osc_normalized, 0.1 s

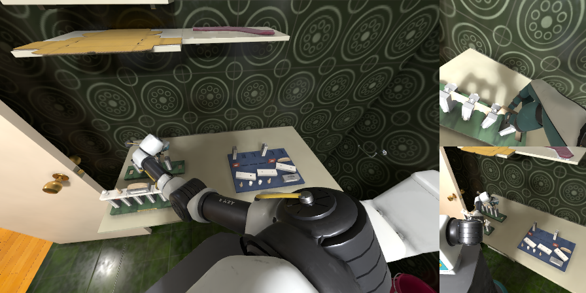R 683 -117 147, 12 13 -98, 83 -56 3, 0, tips 16 38 124, 16 56 125, 7 45 63, -10 43 56, -22 42 51. Base. Head -38 46. Camera 56 -52 764, 55 -43 -72, -62 -79 0

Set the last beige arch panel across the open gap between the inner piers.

[-0.001, 0.000, -0.005, 0.000, 0.000, 0.000, 1.00, 0.000, 0.000, 0.000, 0.000, 0.000, 0.000, 0.000, 0.000, 0.000, 0.000, 0.000, 0.000, 0.000, 0.000, 0.000, 0.000, 0.000, 0.000, 0.000, 0.000]
